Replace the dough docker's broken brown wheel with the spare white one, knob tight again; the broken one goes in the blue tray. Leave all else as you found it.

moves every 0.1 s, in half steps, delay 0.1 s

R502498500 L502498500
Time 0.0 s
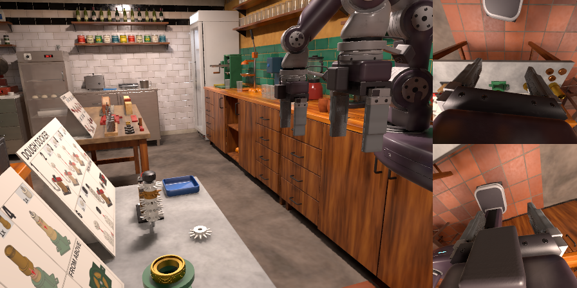C514 R548547459500600501488499599094e600444453 L555536378500600500512500401094e612443362

R502494500 L502494500
R502482500e500482500 L502482500e500482500
R502464498e498464500 L502466498e500464500
R502452498e500454500 L502452498e500454500
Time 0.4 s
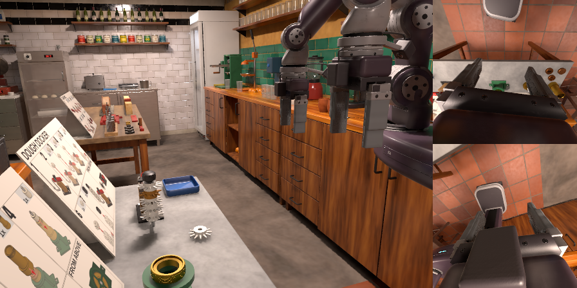C514 R548543459500600501488499599094e600440453 L555532378500600500512500401094e612440362

R502444500e506454500 L502442500e504454498
R502446500e506456500 L502446500e504456500
R502454500e502458500 L502456500e500458500
R500460498e498460500 L502460498e498460500
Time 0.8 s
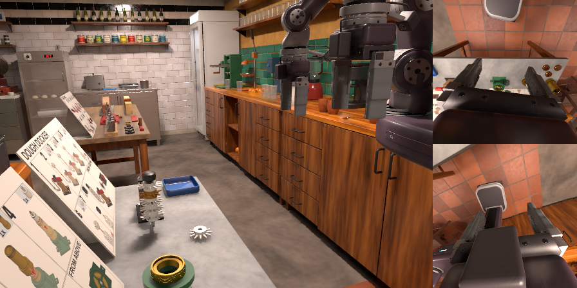C514 R548533459500600501488499599094e601431453 L555521378500600500512500401094e613430361

R500460498e498460500 L500460500e500460500
R502466500e496460500 L500466500e496460500
R502480500e492470500 L502480500e494468502
hold
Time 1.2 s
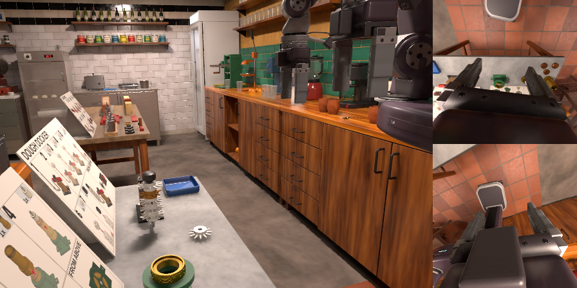C514 R548526459500600501488499599094e601425453 L555515378500600500512500401094e613424362

hold
hold
hold
hold
B502497501
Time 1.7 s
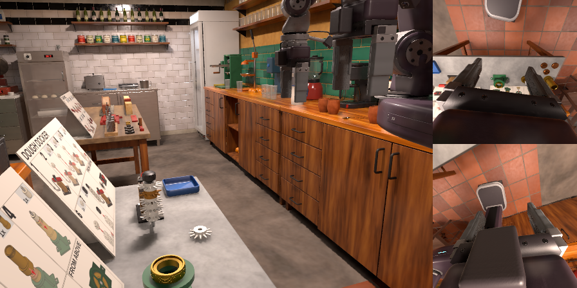C514 R548526459500600501488499599094e600423453 L555515378500600500512500401094e612422362

B507491503
B513483506
B519475508
B525467510
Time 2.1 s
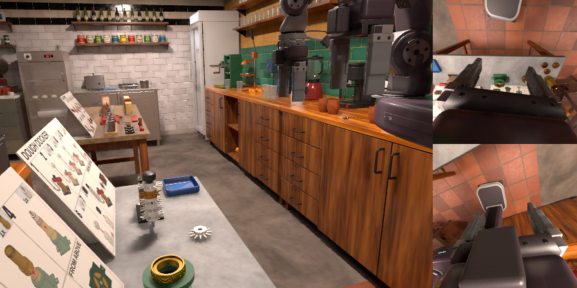C514 R545526460499600501488499599094e596423456 L553514380500600500512500401094e610422365

B530460513
B534455515
L498500502 B537451516
B540447517
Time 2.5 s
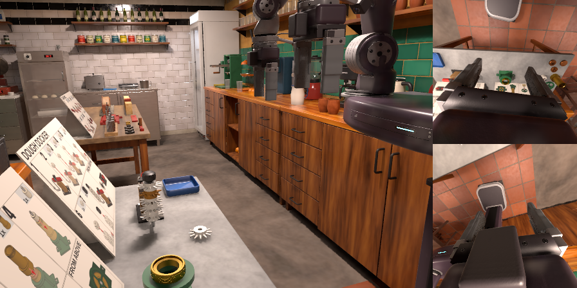C514 R528526472500600501484499599094e580423469 L539515392500600500516500401094e597422378

B541446518
B542445518
B542446518
B540447518
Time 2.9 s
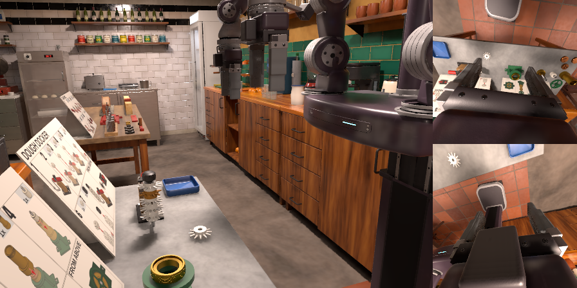C514 R505526487500600501479499598094e557423486 L520515407500600500521500402094e578422397

B537451516
B534455515
B530461513
B525468511
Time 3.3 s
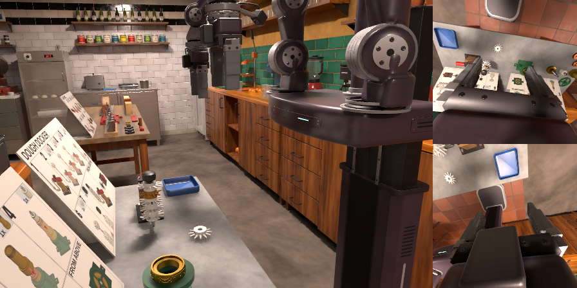C514 R482526500500600501474499597094e534423501 L500515421500600499526499403094e560422413

B519475508
B513482506
R507496497 B507490503
hold
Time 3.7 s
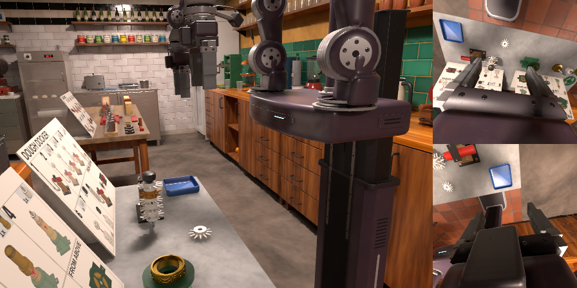C514 R469526506500600501471499596094e523423508 L490515427501600500528499404094e551422421

hold
hold
hold
hold
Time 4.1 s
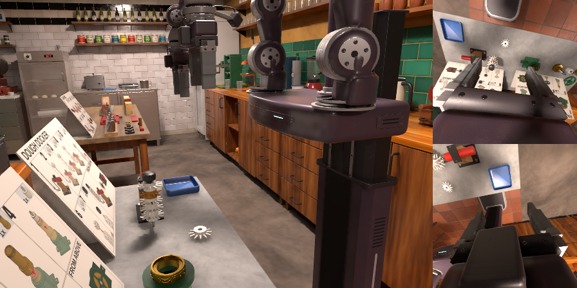C514 R469526506499600501471499596094e522423509 L490515427500600500529500404094e550422421

hold
hold
hold
R501500496 L500502498
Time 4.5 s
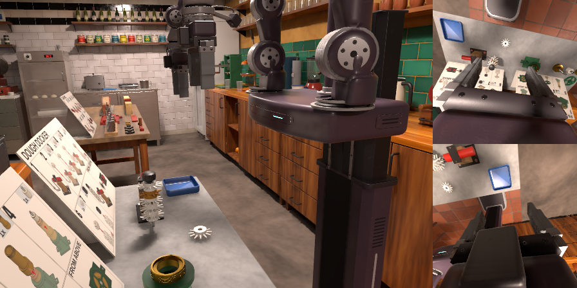C514 R469526506500600501471499596094e521423509 L490515428500600500529499404094e549422421

R488514490 L482518501
R475532481 L459536503
R468540476 L439554502
R464540475 L427566502
